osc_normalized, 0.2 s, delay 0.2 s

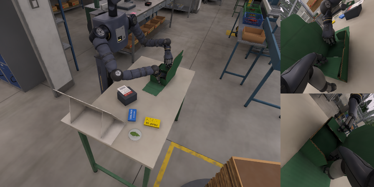R 535 18 817, 21 0 -98, 7 100 1, 4, tips 15 35 124, 20 52 124, 4 55 124, -12 53 121, -28 52 108. L 484 230 876, 6 -7 -100, -59 81 -9, 79, tips 15 -2 124, 21 -95 125, 5 -97 125, -12 -95 121, -27 -88 109. Base. Camera 912 -1083 1721, -35 65 -68, 86 50 4

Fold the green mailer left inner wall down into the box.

[0.000, 0.000, 0.000, 0.000, 0.000, 0.000, -0.30, 0.002, -0.045, -0.008, 0.005, 0.081, -0.013, 0.000, 0.000, 0.000, 0.000, 0.032, -0.001, 0.003, 0.019, 0.003, 0.025, -0.001, -0.004, 0.026, 0.010, -0.158, -0.31, 0.000, -0.016, 0.000, 0.000, 0.023, 0.000, 0.003, 0.020, -0.005, 0.000, 0.025, 0.000, 0.000, 0.000, 0.000, 0.000, 0.000, 0.000]
